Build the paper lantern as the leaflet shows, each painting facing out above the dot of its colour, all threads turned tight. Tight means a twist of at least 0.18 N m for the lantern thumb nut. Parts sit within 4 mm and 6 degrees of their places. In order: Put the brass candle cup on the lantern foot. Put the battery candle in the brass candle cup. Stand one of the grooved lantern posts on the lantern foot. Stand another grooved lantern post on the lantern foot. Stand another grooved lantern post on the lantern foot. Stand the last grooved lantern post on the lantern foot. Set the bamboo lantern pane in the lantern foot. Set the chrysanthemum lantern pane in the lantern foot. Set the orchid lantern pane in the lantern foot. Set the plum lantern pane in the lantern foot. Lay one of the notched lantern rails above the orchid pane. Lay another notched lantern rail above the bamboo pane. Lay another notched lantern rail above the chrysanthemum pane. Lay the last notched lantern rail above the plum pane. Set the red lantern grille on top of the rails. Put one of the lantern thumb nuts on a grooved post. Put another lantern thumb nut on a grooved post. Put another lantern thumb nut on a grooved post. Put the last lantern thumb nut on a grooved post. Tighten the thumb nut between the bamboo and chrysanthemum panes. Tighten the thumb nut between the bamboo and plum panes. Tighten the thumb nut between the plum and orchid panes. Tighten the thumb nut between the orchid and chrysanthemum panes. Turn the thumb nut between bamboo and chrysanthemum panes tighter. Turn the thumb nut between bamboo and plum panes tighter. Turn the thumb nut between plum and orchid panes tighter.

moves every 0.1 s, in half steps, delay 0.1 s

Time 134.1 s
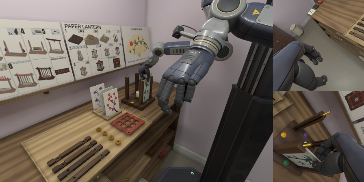C524 R522572465524595518418510556004t514536625i521555625m503555624r490540566l478539559e606516422 L528538324500600500580500559034t515478625i523429625m506429625r490460566l479461560e612510298

Rt501495500i501505500m501505501
Rt501497500i502505500m502505501
Ri503503500
Ri502502500m502502500
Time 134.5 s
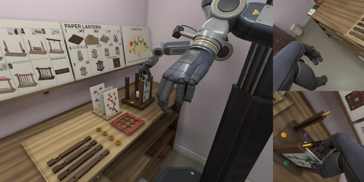C524 R522572465524595518418510556015t515531625i522561625m505561625r490540566l478539559e606516422 L528538324500600500580500559034t515478625i523429625m506429625r490460566l479461560e612510298

hold
Rm501501500
R501494501
R503478500
R503460500
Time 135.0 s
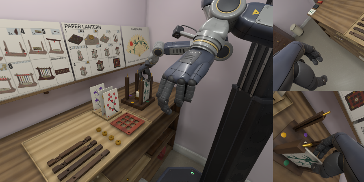C524 R522572465524595518418510556017t515531625i523562625m506562625r490540566l478539559e606516422 L528538324500600500580500559034t515478625i523429625m506429625r490460566l479461560e612510298

R501442499
R500434500
R500442500
R501458501
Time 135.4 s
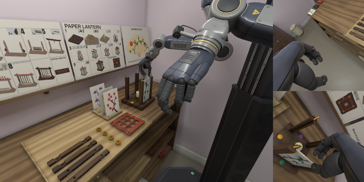C524 R522560465524595518417510556017t515531625i523562625m506562625r490540566l478539559e606516422 L528538324500600500580500559034t515478625i523429625m506429625r490460566l479461560e612510298

R501478501
hold
hold
hold
